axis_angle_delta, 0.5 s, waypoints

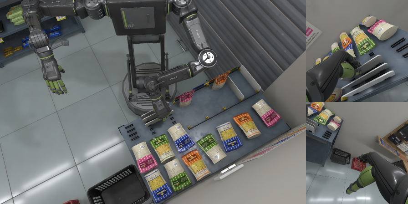R 401 -380 244, -1 1 -100, 98 19 -1, 96, tips 15 -12 123, 21 106 124, 4 106 125, -13 107 122, -28 104 102. L 539 93 56, 2 1 -100, -89 -45 -3, 0, tips 15 -39 126, 24 -54 127, 6 -54 126, -10 -40 66, -21 -39 60. Base. Camera 915 100 1170, -39 -4 -92, 1 100 -4

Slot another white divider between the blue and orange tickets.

right position: 0.0 0.0 0.0; thumb: 0.0 0.0 0.0; index: 0.0 0.0 0.0; middle: 0.0 0.0 0.0; ring: 0.0 0.0 0.0; little: 0.0 0.0 0.0
left position: 0.0 0.0 4.1; thumb: 0.0 -0.6 -0.2; index: 0.0 0.1 -0.1; middle: 0.0 0.1 -0.1; ring: 0.0 0.0 -0.5; little: 0.1 -0.1 -0.4
base: 0.0 0.0 0.0
